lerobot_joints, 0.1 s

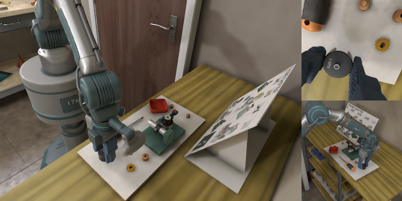R joints 9 40 89 0 51 75, 633 -97 64, 0 1 -100, 99 10 0, 42. Torso joints 130. Base. Camera 978 -272 585, -56 54 -62, 66 75 5
{"j1.pos": 9.2, "j2.pos": 40.2, "j3.pos": 88.9, "j4.pos": 0.4, "j5.pos": 50.9, "j6.pos": 74.7, "grip.pos": 46, "t1.pos": 130.0, "forward.pos": 0.0, "left.pos": 0.0, "turn_left.pos": 0.0}

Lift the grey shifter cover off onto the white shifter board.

{"j1.pos": 9.9, "j2.pos": 41.8, "j3.pos": 90.1, "j4.pos": 0.0, "j5.pos": 47.6, "j6.pos": 74.3, "grip.pos": 40, "t1.pos": 130.0, "forward.pos": 0.0, "left.pos": 0.0, "turn_left.pos": 0.0}
